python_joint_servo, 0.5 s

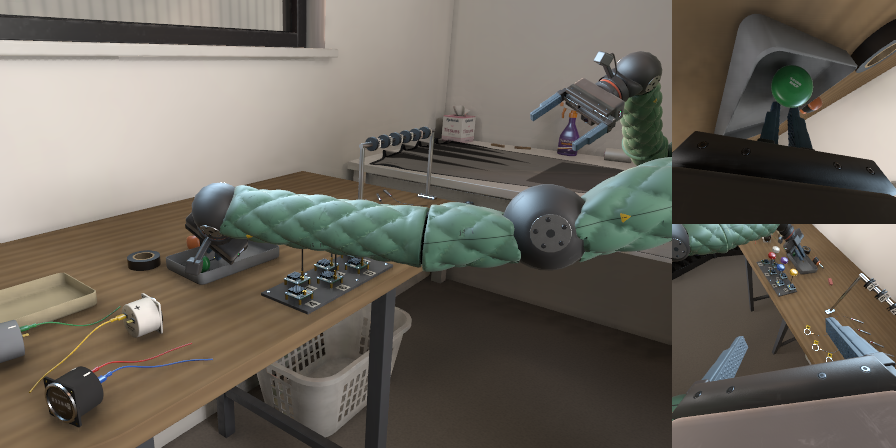R joints 47 44 -42 141 -132 73 6, 622 -58 270, 61 59 -53, 80 -47 38, 110. L joints 64 15 -3 27 54 -65 -112, 1172 375 30, 56 -53 -64, 81 17 56, 13. Torso joints 619. Camera 495 1113 414, 45 -83 -31, -87 -49 2
right.servo_j([0.821, 0.767, -0.739, 2.463, -2.308, 1.270, 0.104])
right.gripper.move(0.110)
left.servo_j([1.125, 0.257, -0.054, 0.465, 0.939, -1.134, -1.960])
left.gripper.move(0.013)
torso.move(0.619)

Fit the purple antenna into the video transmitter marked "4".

left.servo_j([1.079, 0.291, -0.092, 0.697, 0.894, -1.217, -1.891])
